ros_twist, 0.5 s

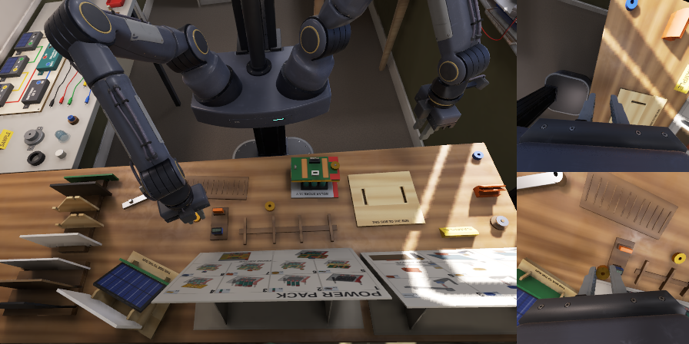R 514 -174 946, 0 -1 -100, -37 93 -1, 24. L 303 450 982, 0 0 -100, 99 17 0, 27. Base. Camera 787 77 1659, -49 -10 -87, 0 99 -11

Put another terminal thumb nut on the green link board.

right_twist: {linear: {x: -0.058, y: 0.141, z: 0.040}, angular: {x: 0.00, y: 0.01, z: 1.65}}
right_gripper: {position: 0.000}
left_twist: {linear: {x: 0.000, y: 0.000, z: 0.000}, angular: {x: 0.00, y: 0.00, z: 0.00}}
left_gripper: {position: 0.027}
cmd_vel: {linear: {x: 0.000, y: 0.000}, angular: {z: 0.000}}
